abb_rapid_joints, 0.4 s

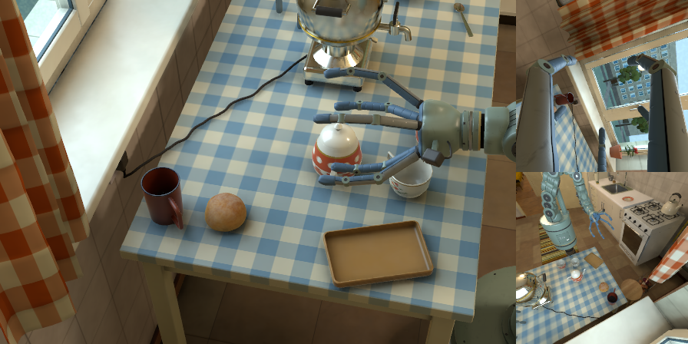R joints -65 11 -4 35 71 -24 69, 522 282 438, 99 -1 -14, 3 -95 30, 157, tips 0 -86 192, 80 -26 192, 50 68 192, -50 68 192, -80 -26 192. Torso joints 241. Camera 426 1165 1327, 16 -65 -74, -98 -19 -4
MoveAbsJ [-64.7,11.4,-4.0,34.8,71.1,-24.5,68.6], vmax, fine, tool0;
g_MoveTo 157.3;
Set_thumb [0.0,-85.6,192.1];
Set_index [80.2,-26.0,192.0];
Set_middle [49.7,68.4,192.0];
Set_ring [-49.7,68.4,192.0];
Set_little [-80.2,-26.0,192.0];
Set_torso [240.5];

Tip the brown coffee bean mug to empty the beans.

MoveAbsJ [-47.2,13.2,-6.7,32.3,58.8,-20.6,75.7], vmax, fine, tool0;
g_MoveTo 146.3;
Set_thumb [0.0,-83.8,191.1];
Set_index [80.6,-25.6,191.4];
Set_middle [49.4,68.0,191.4];
Set_ring [-49.4,67.9,191.4];
Set_little [-80.6,-25.6,191.4];
